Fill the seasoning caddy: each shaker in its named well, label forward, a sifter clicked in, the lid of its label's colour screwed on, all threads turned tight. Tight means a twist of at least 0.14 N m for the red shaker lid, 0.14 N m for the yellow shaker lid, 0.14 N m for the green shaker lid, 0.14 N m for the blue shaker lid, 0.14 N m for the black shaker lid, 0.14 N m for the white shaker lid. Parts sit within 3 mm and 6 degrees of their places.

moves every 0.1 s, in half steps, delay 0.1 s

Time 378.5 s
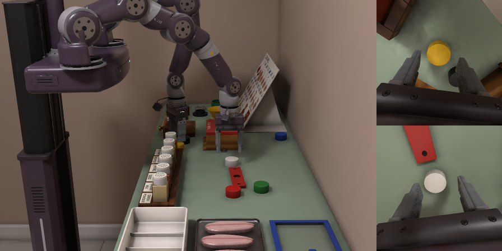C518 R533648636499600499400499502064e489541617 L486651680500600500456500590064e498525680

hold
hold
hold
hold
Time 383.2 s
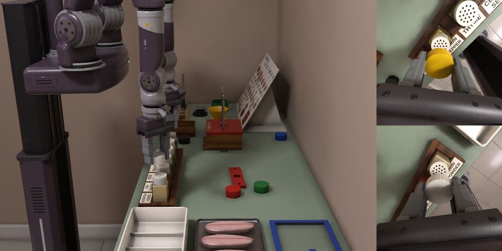C518 R475625561500600500424500435046e467498565 L479625634500600500410500457046e473498639

Le514498486
Le514498486
R499498504 L497498503
Le513500488
hold
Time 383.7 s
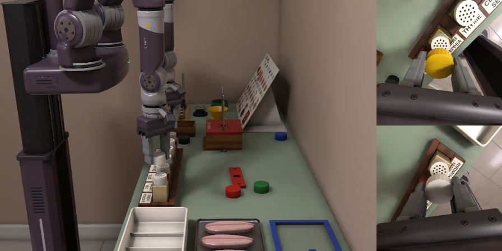C518 R475625561500600500424500435046e467498565 L479625634500600500410500457046e473498639

R497498503
hold
hold
R503508493 L502508494
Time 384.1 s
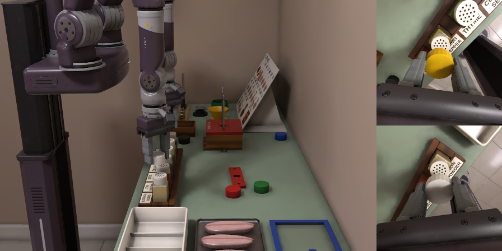C518 R475625561500600500424500435046e467498565 L479625634500600500410500457046e473498639

R508518484 L506518485
R507526483 L506526485
R504528491 L504530491
R501526498 L499528497
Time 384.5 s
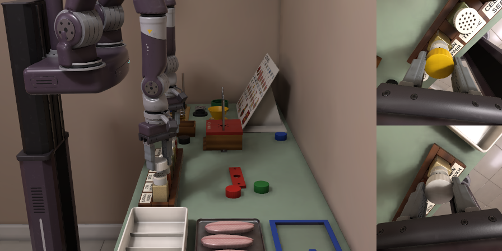C518 R476629558500600500424500435046e469502562 L480629631499600500410500457046e474502637

R499520502 L497522501
R497518503 L499518504
R497516503 L499516502
R499508502 Le489512513
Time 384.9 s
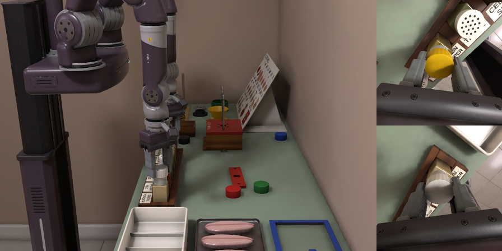C518 R477633558500600500424500435046e469507562 L480634631500600500410500457046e475507635

Le484506513
R497508501 L499500502
Le484502513
Le484502513
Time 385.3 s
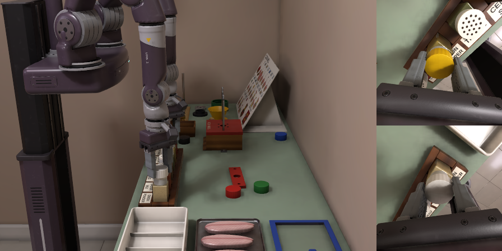C518 R477634558500600499424500435046e468508563 L480635631500600500410500457046e475509635

Le487500512
hold
hold
R499498504
R499490504
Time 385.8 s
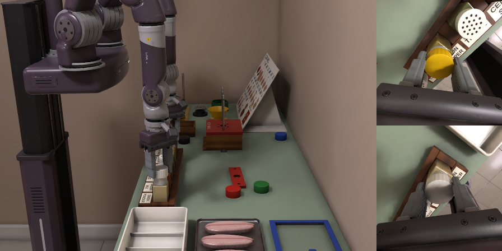C518 R477634558500600499424500435046e468508563 L480635631500600500410500457046e475509636

R499490502
R499496502
R497506503
R497512503
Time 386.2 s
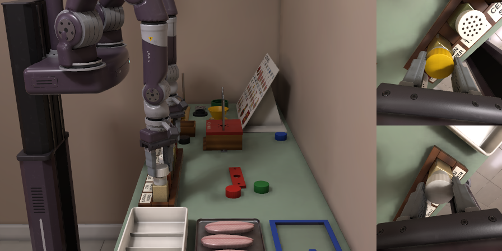C518 R477633558500600500424500435046e469506562 L480635631500600500410500457046e475509636

R497510501
hold
hold
R499498502
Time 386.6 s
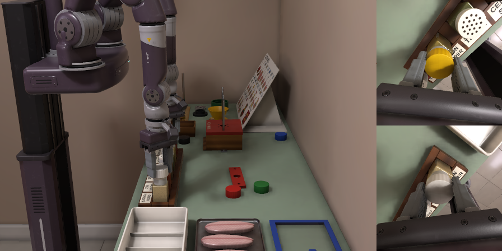C518 R477634558500600499424500435046e468508563 L480635631500600500410500457046e475509636

R500490500
hold
R497496501
R497506503
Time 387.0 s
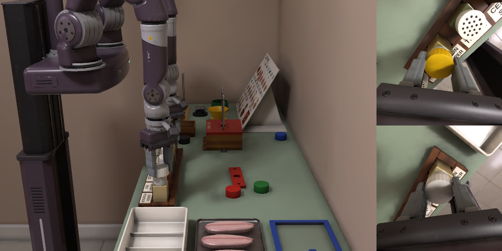C518 R477633558500600500424500435046e469506562 L480635631500600500410500457046e475509636

R497512503
R499510502
hold
hold
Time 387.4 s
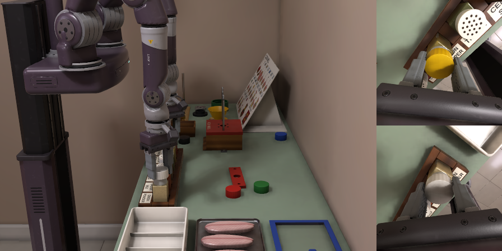C518 R477635558500600500424500435046e469508562 L480635631500600500410500457046e475509636

hold
R497502501500500500506 L497504501499500497506
R497508501 L497508503
R499510502 L497510503500500500500
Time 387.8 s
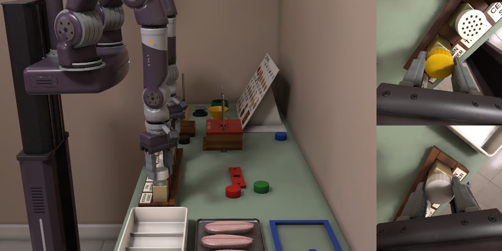C518 R477635558500600500424500435046e469509562 L480636631500600500410500457046e475509635

R499508504500504500500 L499510502500504500500
R499504502498528499500 L499506502500528500500
R497502501498556499500 L499502502500556500500
R497502503498586499500 L499502502500586500500
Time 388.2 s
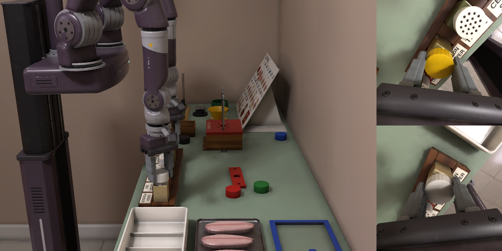C518 R477637558500600500416500446047e470511562 L480637631500600500405500469046e475511635

R499502504500604500500e508502497 L499502502500604500500
R499502502500614500500 L499502502500614500500e499504502
R497502501500616500500 L499502504500616500500
R497502503500616500500 L499502504500616500500
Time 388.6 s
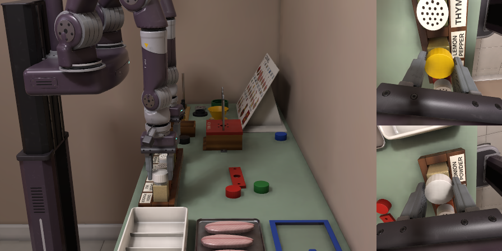C518 R477637558500600500401500516047e469511562 L480637631500600500409500542046e474511637

R497502503497616501500 L499502504500616500500
R497502501499616502500 L499502502499616502500
R497502501499618502500 L499502502499616502500
R497502503499618502500 L499502502500616500500
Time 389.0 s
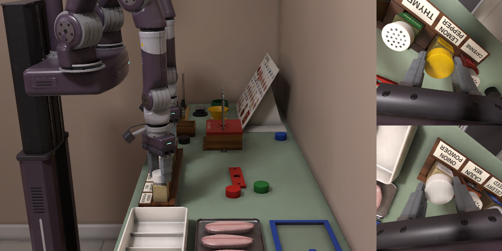C518 R477637558501600500446500584047e468511562 L480637631500600500470500595046e473511637

R497502503499616502500 L499502502500616500500
R497502503499616502500 L499502502500616500500
R497502503499618502500 L499502502500616500500
R497502503499616502500 L499502502500616500500
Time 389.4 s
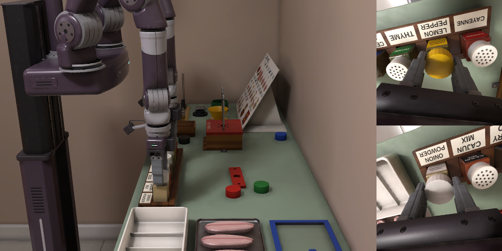C518 R477637558500600500526500597047e469511562 L480637631500600500550500586046e473511637

R497502503499618502500 L499502502500616500500
R497502503499616502500 L499502502500616500500
R497502503500616500500 L499502502500616500500
R497502503500618500500 L499502502500616500500
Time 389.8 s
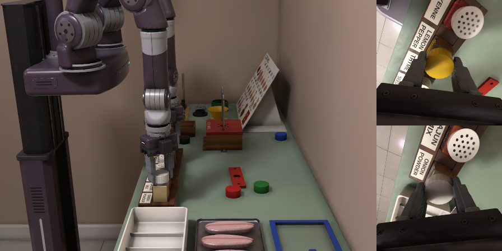C518 R477637558500600500589500546047e469511562 L480637631500600500598500521046e473511637

R497500501499618502500 L497502501500616500500
R497500501499616502500 L497502501500616500500
R497500503499616502500 L497502501500616500500
R495500502500616500500 L497502503500616500500
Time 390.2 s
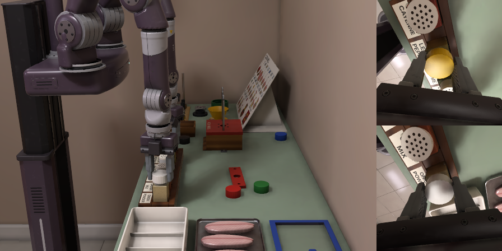C518 R477637558500600500594500465047e469511562 L480638631500600500581500441046e473511637

R495500502500614500500 L497502503500616500500
R495500502499614502500 L497502503500616500500
R497500503499610502500 L497502503500612500500
R497500503499596502500 L499502504499598502500
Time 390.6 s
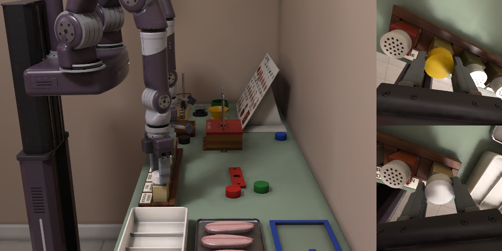C518 R477638558500600500537500407047e469511562 L480638631501600500512500401046e473512637

R497500503500576500500 L499502504499576502500
R497500503500544500500 L497500501500544500500
hold
R497500503 L497500503500504500500
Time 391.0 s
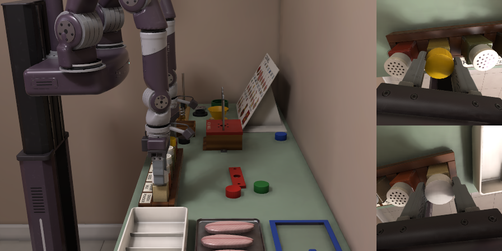C518 R477638558500600500491500400047e468512563 L480638631500600500467500406046e473512637

hold
hold
R497500503502498501512 L497500501500500500512
hold
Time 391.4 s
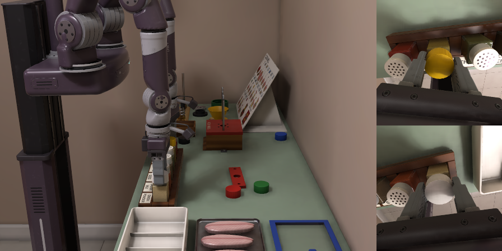C518 R477638558500600500491500400047e468512563 L480638631500600500466500406046e473512637

hold
L499500504
R497498501500496500500 L499500504500496500500
R497498501500474500500 L499498504500472500500
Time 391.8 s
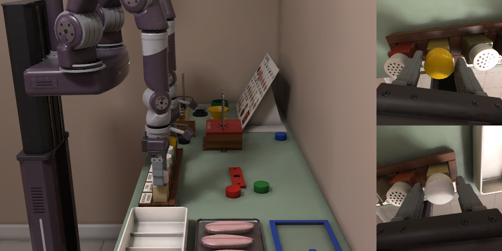C518 R477638558500600500492500400059e469512562 L480638631500600500466500406058e473512637

R499498502500446500500 L497498501500446500500
R499498502500418500500 L497498501501418498500
R497496501501398498500 L497498501501398498500
R497496501501390498500 L499498502500390500500
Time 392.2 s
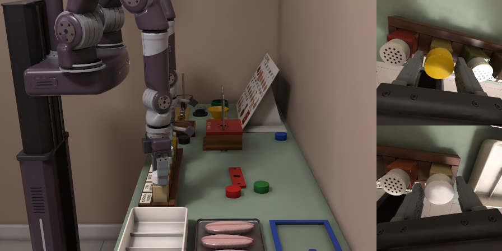C518 R477638558499600500536500407059e470512562 L480638631500600500511500401058e473512637

R499498504501388498500 L499498502500390500500
R499498504500388500500 L499500504500390500500
R499498502500390500500 L497498503500390500500
R497498501502390501500 L497498501500388500500
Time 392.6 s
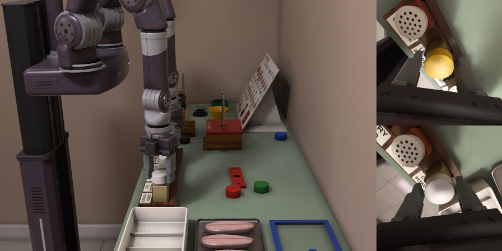C518 R477638558500600500593500462059e469512563 L480638631500600500579500439058e473512637

R497498501502390501500 L497498501502388501500
R497498501501390498500 L499500504502390501500
R499498502501390498500 L499498502501390498500
R499498504500390500500 L497498501501390498500
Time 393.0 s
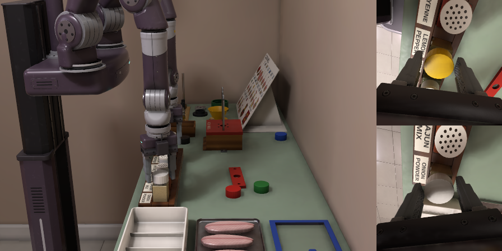C518 R477638558500600500591500541059e469511562 L480638631500600500599500517058e474512637

R497498503500390500500 L497498503500390500500
R497498501500390500500 L499500504500390500500
R499498502502390501500 L499500502501390498500
R499498502502390501500 L497498501501390498500
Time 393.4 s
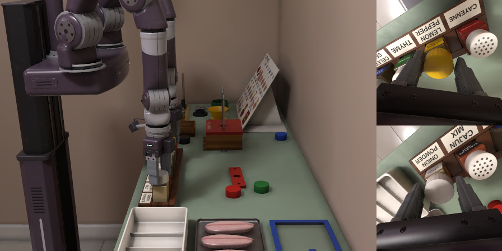C518 R477638558500600500533500594059e469511562 L480638631500600500556500583058e474512637

R497500501500390500500 L497498501500390500500
R497498503501388498500 L497500501500388500500
R499498504501388498500 L499500504500388500500
R499498502501390498500 L499498504501390498500
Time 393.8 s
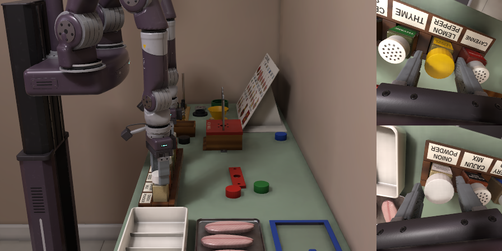C518 R477638558500600500455500589059e469511562 L480638631500600500479500598058e474512637

R497498501500390500500e504500500 L497498503501390498500
R497498501500390500500e516498491 L497498501501390498500e487502510
R497498501500392500500e533496483 L500498500501392498500e479506520
R499498504500408500500e532498485 L499500502501406498500e476506523
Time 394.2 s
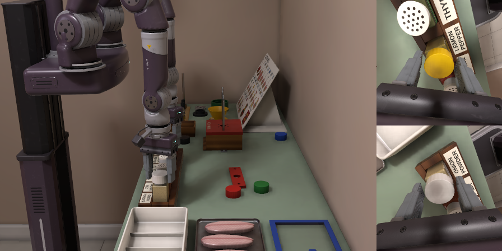C518 R477638558500600500404500529059e469511562 L480638631500600500415500553058e473512638

R499498502498428499485 L499498502501428498485
R497498501498458499500 L497498503500458500500
R497498503
hold
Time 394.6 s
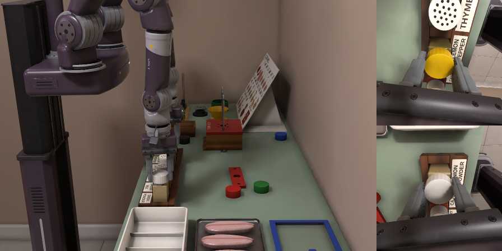C518 R477638558500600500401500486046e474511560 L480638631500600500401500511046e470513640

R499498502500506500500 L499498502500506500500
R499498502500528500496 L499500502500530500496
R497498501500556500500 L497500501498558499500
R497498501500586500500e496500499 L497498501498586499500
